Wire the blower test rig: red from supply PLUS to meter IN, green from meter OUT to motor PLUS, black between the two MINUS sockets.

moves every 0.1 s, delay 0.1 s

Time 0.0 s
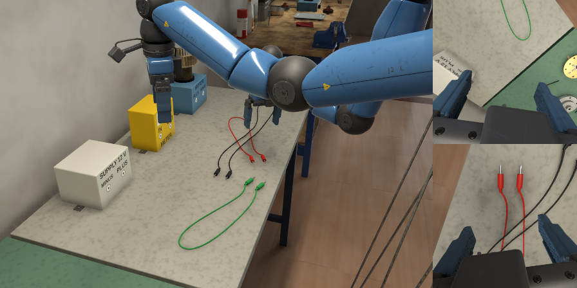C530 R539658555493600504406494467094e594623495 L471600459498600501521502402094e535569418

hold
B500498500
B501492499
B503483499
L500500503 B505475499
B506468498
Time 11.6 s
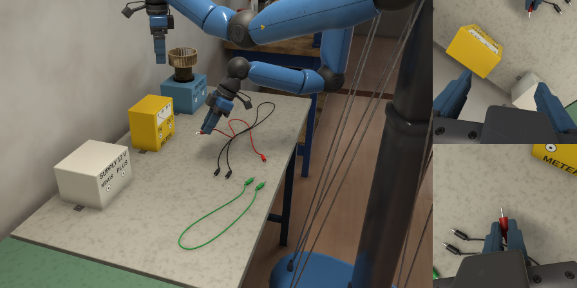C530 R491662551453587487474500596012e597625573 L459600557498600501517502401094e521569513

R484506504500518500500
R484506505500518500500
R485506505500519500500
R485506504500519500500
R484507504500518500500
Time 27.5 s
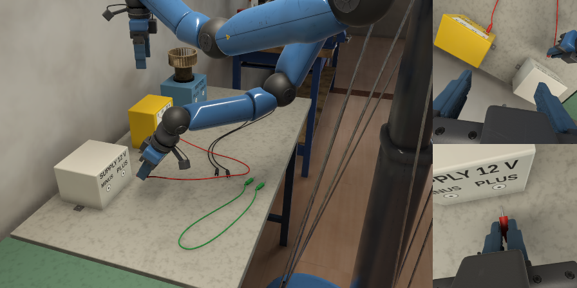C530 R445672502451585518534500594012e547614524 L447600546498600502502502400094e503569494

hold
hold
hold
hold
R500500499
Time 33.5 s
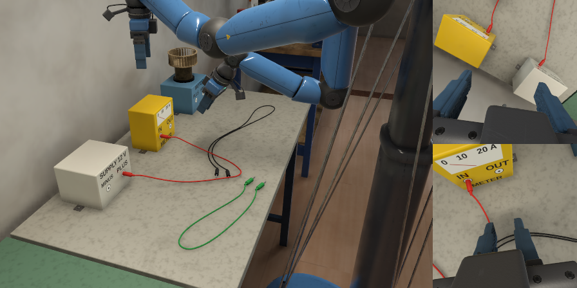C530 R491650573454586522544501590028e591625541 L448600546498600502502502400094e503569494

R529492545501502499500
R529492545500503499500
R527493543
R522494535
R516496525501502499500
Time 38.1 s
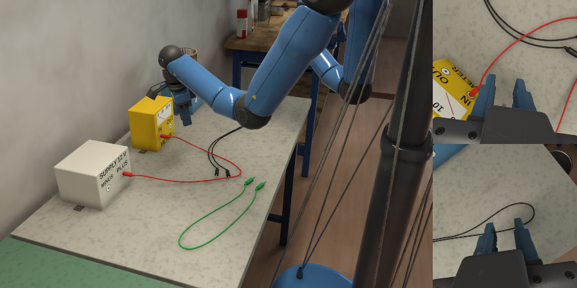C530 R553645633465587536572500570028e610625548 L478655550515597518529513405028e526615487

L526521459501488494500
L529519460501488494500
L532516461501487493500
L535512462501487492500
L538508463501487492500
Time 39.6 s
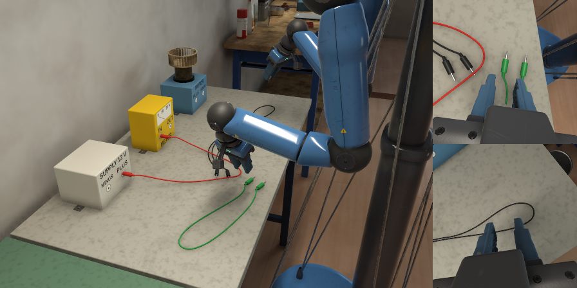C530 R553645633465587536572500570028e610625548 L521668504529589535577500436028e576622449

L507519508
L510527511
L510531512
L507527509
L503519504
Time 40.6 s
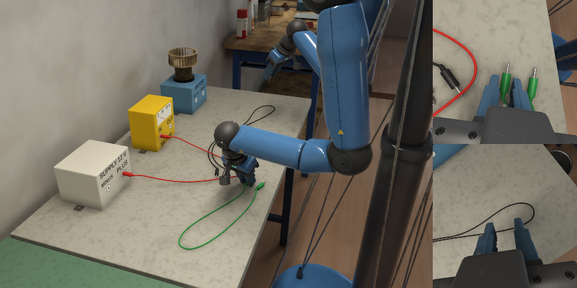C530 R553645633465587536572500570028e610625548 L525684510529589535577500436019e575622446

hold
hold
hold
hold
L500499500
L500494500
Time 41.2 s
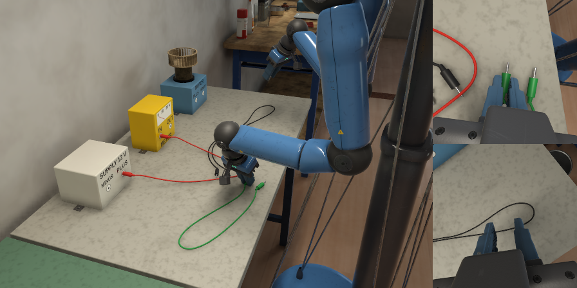C530 R553645633465587536572500570028e610625548 L525684510529589535577500436011e575622446

L500487500
L500480500
L501475500
L501478500
L500485500
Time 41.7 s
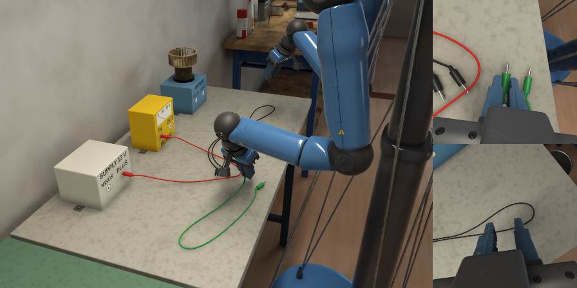C530 R553645633465587536572500570028e610625548 L525676510529589535577501436011e576622446

L500492500
hold
hold
hold
L496497505500496500500
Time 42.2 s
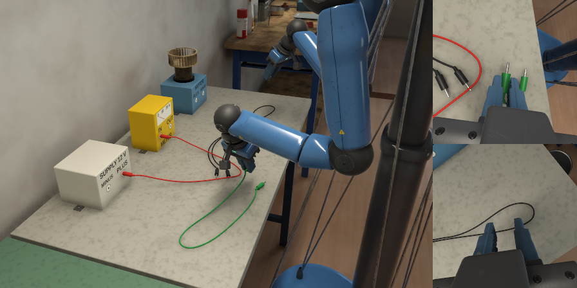C530 R553645633465587536572500570028e610625548 L526672510529589535577500436011e576622446

L493493511500491500500
L489489517500487500500
L486487522500484500500
L484486524500482500500
L484486524500481500500
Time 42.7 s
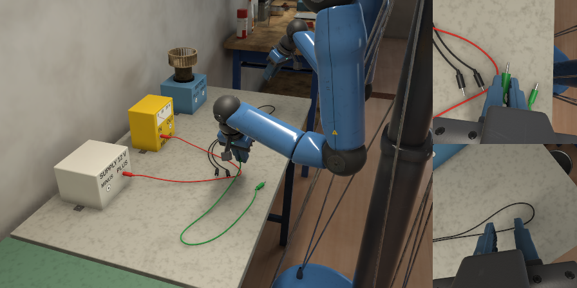C530 R553645633465587536572500570028e610625548 L520667518521589540589500455011e572623447

L484487524501481500500
L484488524501482500500
L484489523500482500500
L485490523500481500500
L485492522500481500500
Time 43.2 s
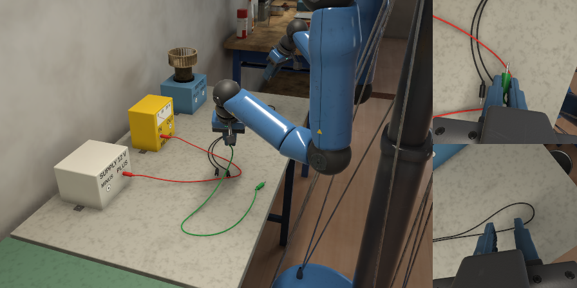C530 R553645633465587536572500570028e610625548 L511660531505589545599500489011e565624450

L484493522500482500500
L484493523500482500500
L484494523500482500500
L484496522501481500500
L484498522501481500500
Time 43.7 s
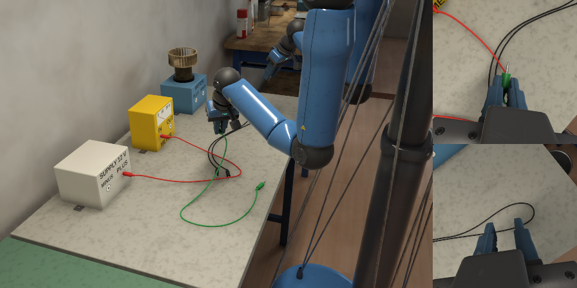C530 R553645633465587536572500570028e610625548 L502657544489589544597500525011e557625457

L484500522500482500500
L485501521500482500500
L485503521500482500500
L485506521500481500500
L485508521500481500500
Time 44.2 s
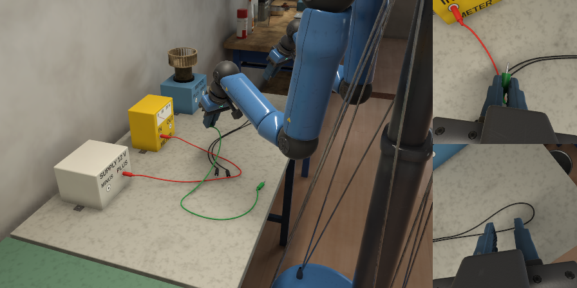C530 R553645633465587536572500570028e610625548 L494658557474589537582500557011e550624467

L485510521500482500500
L485511521500482500500
L485512521500482500500
L485512521500482500500
L485512521500482500500
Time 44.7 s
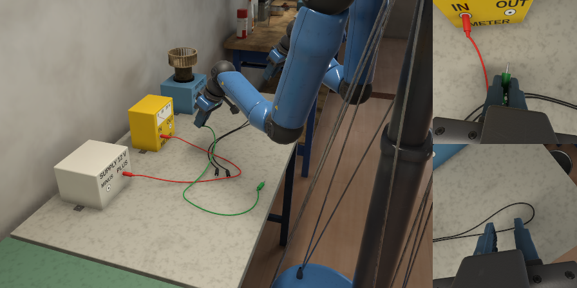C530 R553645633465587536572500570028e610625548 L485664569463589526557500582011e544621481

L480513521500483500500
L476515521500485500500
L475513516501491500500
L478510510501496500500
L487505504
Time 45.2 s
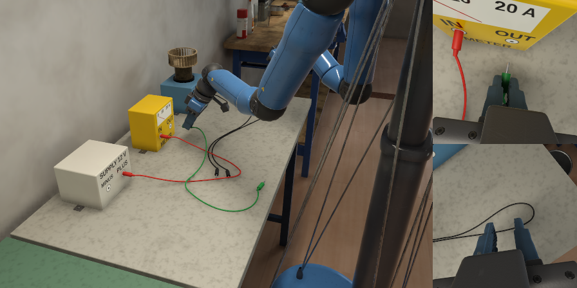C530 R553645633465587536572500570028e610625548 L473672579458589516534500594011e536613498

hold
hold
hold
hold
hold
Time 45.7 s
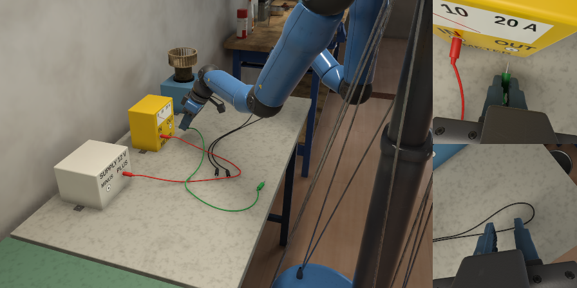C530 R553645633465587536572500570028e610625548 L472672580458589516534499594011e534612500

L500500501
L500500501
hold
hold
L494501502
L489502505
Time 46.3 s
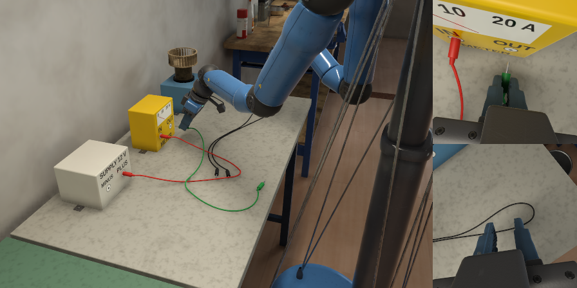C530 R553645633465587536572500570028e610625548 L471673580458589516534499594011e534612501

L488501505
L490500503
L490499504
L490499504500500501500
L489498504501500502500
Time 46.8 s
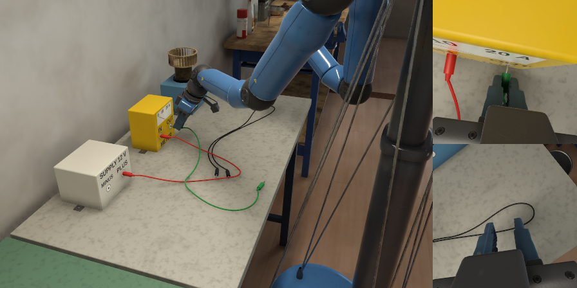C530 R553645633465587536572500570028e610625548 L466673582458589515534500594011e530608505

L488497504501500503500
L487496505501500504500
L486496505502500504500
L486496505
hold
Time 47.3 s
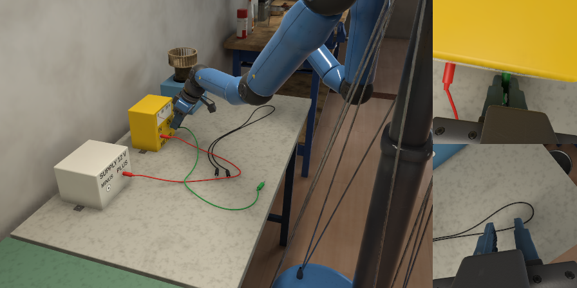C530 R554645633465586536572500570028e611625548 L463673583456589516534500594011e528606507

hold
L491497504501500502500
L495498502501500501500
L499499501501500500500
L502500500500500499500
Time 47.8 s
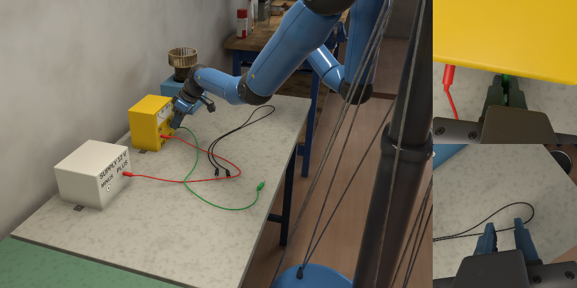C530 R553645633465587536572500570028e610625548 L463673583457589516534500594011e528606507

L502500499
L502500499
hold
hold
L502500499500500500517
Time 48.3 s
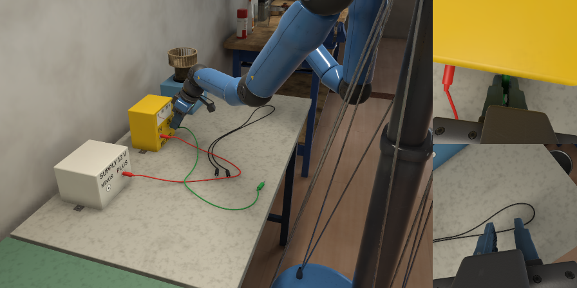C530 R553645633465587536572500570028e610625548 L463673583457589516534500594011e528606506

hold
hold
hold
hold
hold
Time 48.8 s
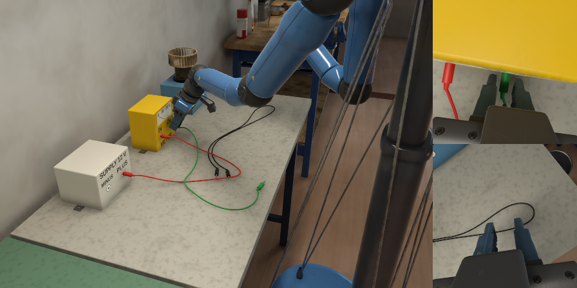C530 R553645633465587536572500570028e610625548 L463673583457589516534500594028e528607506

L504496499
L509488497
L518480491500502500500
L527474484500506500500
L529477479500510500500
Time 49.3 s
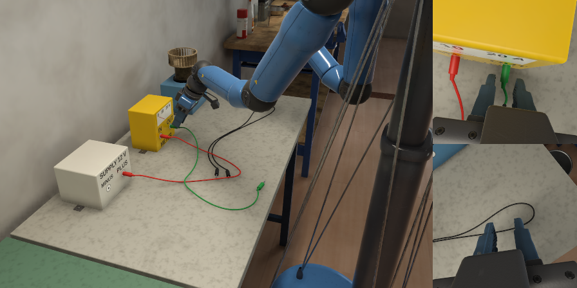C530 R553645633465587536572500570028e610625548 L468668581457589516536500593028e532610502

L524487476500514500500
L520496475500517500500
L517500474499518500500
L517501475499518500500
L518500475500518500500
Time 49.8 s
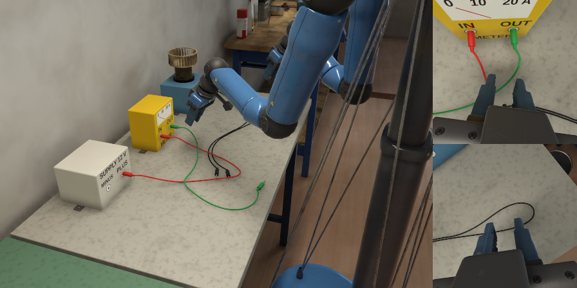C530 R553645633465587536572500570028e610625548 L481662568463589527560500580028e542620484

L518499475500518500500
L519500475500518500500
L518501475500517500500
L518501475500517500500
L518501474500518499500
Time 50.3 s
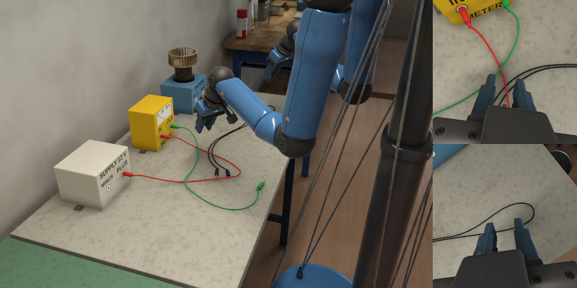C530 R553645633465587536572500570028e610625548 L491662554474589538583500555028e550624467

L518501474500518499500
L518502475500518500500
L519502475500518500500
L519502474499517500500
L519503474499517500500
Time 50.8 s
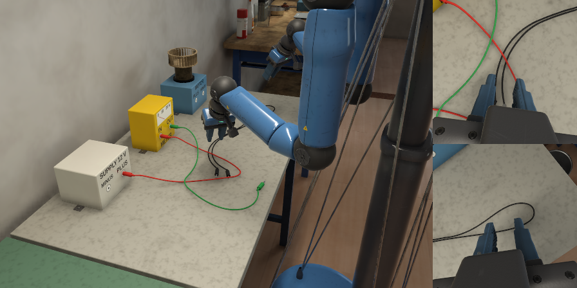C530 R553645633465587536572500570028e610625548 L501662540490589545597499524028e559625455

L519503474500518500500
L518503473500518500500
L518503473500518500500
L519504474500518500500
L519504474500518500500
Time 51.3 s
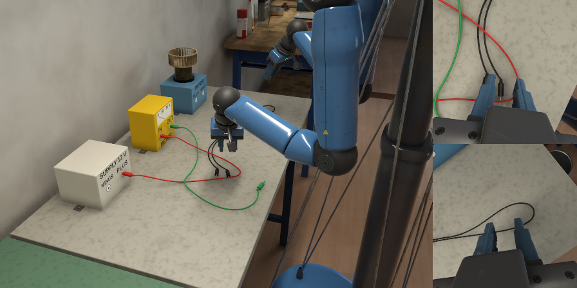C530 R553645633465587536572500570028e610625548 L511664525505589545599500490028e569623448

L519504473500518500500
L518503473500517500500
L518504473499517500500
L519505472499518500500
L518504473500518500500
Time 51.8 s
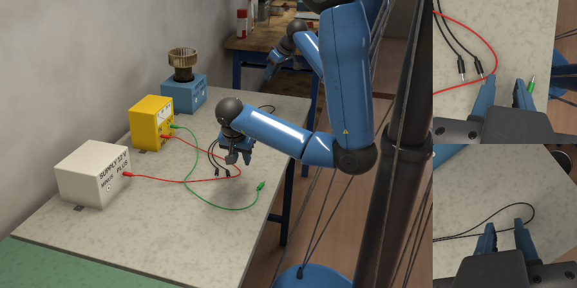C530 R553645633465587536572500570028e610625548 L521666510519589541590500457028e579621446

L516503476500516500500
L512503482500512500500
L508502489499507500500
L503501495
L500500499
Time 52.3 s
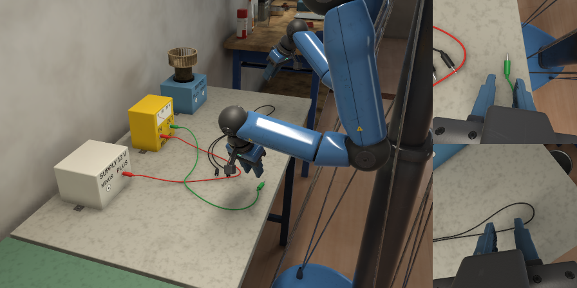C530 R553645633465587536572500570028e610625548 L529668498529589535577500436028e585619446

hold
hold
L503508504500497500491
L507518508500493500500
L511527510500490500500
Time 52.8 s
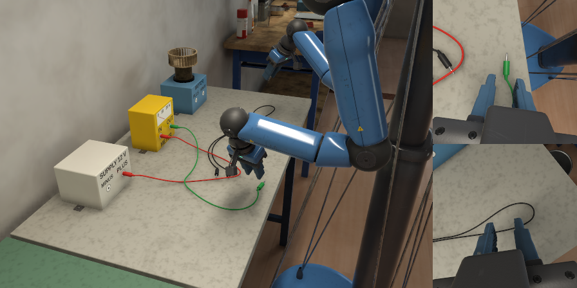C530 R553645633465587536572500570028e610625548 L530671499528589536578500438028e585619446

L512531511500490500500
L508526507501493500500
L503519503
L500510501
hold
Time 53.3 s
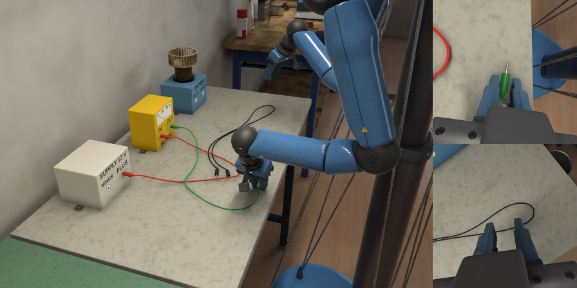C530 R553645633465587536572500570028e610625548 L534684503524589539585500448019e587617440

hold
L500499500500500500481
hold
hold
hold
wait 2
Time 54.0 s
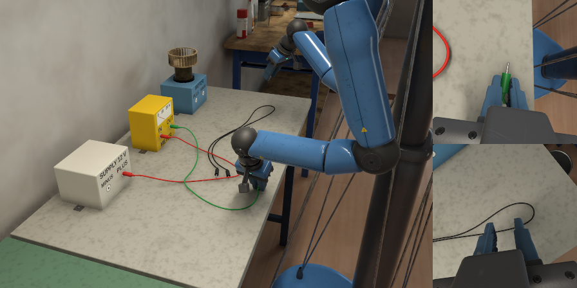C530 R553645633465587536572500570028e610625548 L534684503524589539585500448012e587617440

L500498500
L500490500
L498479501
L488470504
L477466508
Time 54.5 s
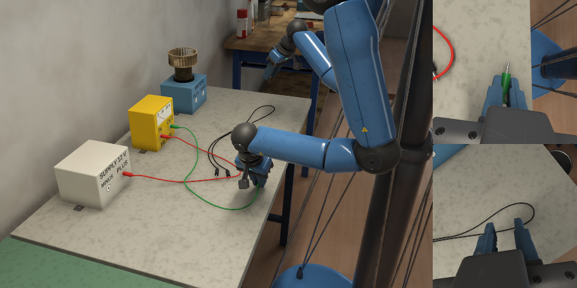C530 R553645633465587536572500570028e610625548 L533679503524589539585500448012e588617440

L466474513
L459484515
L463491513
L474495509
L488497504500500501500
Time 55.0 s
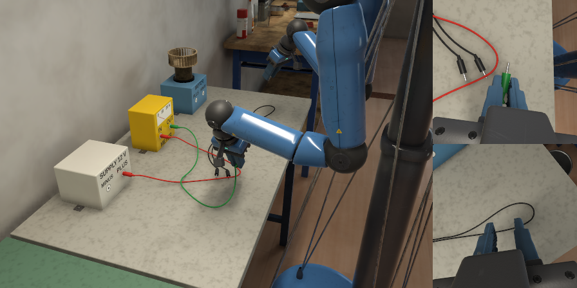C530 R553645633465587536572500570028e610625548 L516667510524589539585500448012e572623450

hold
hold
L500500500
hold
L499500500 B500499499
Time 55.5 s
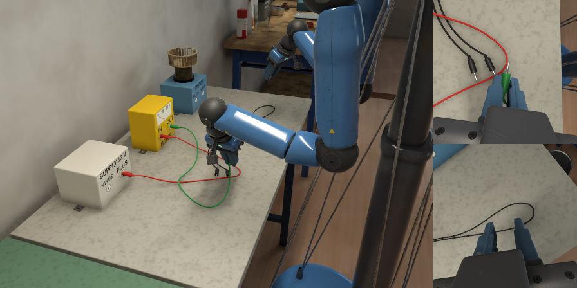C530 R553645633465587536572500570028e610625548 L513666511524589539585500448012e569624452

B501494494
B503484485
B504473473
B505463463
B506454455
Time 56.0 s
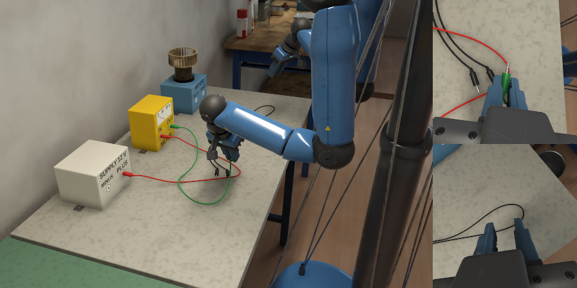C530 R561644640467586538575499566028e615625554 L515667519526589539583501444012e570624459

B507448449
L501500502499500500500 B508444445
B507443443
L501499498 B507443443
B506446446
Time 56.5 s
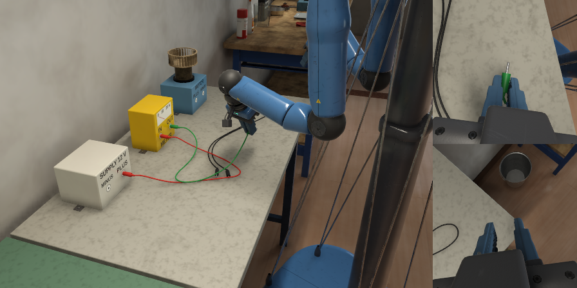C530 R602645673475587543587500550028e638625576 L533667564533589532570500429012e574624493

L501499499 B506451451
B506458457
B505467465
B504476476
B502487487
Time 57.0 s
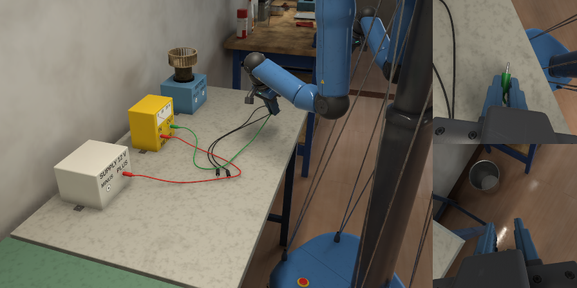C530 R645645693482587547594501534028e662625592 L558666599537589525556500417012e585624521

hold
hold
hold
hold
hold
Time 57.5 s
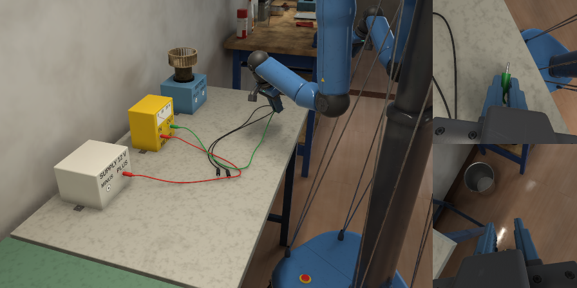C530 R649645694484587547595500532028e665625593 L560667601538589525554500416012e586624524

hold
hold
hold
hold
L496498501500496500500
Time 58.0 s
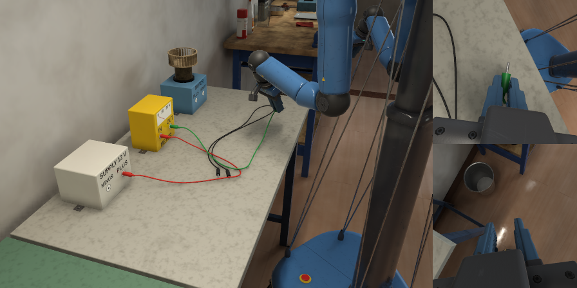C530 R650645695484587547595500532028e665625593 L561667602538589524554500416012e586624524

L492496505500491500500
L489494509500487500500
L486492511500484500500
L484491511500482500500
L483492511500481500500
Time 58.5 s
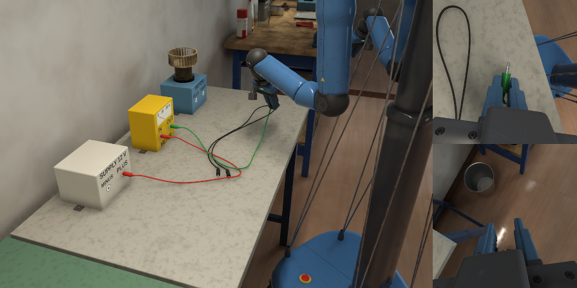C530 R650645695484587547595500532028e665625593 L556664605533589531569500428012e586624525

L483493511501481500500
L483493510501481500500
L483493510500482500500
L483493511500482500500
L483494511500481500500
